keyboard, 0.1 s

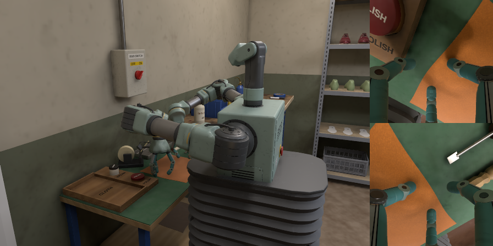R -5 546 1365, 17 98 10, 98 -17 2, 58, tips 0 -37 147, 32 19 146, -32 19 146. L -119 547 1155, 1 98 -21, -50 18 84, 58, tips 0 37 146, 32 -18 147, -32 -19 146. Base. Camera 571, 0 27 96, 100 1 0

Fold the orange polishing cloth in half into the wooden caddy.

R> f1 L> f1 x1
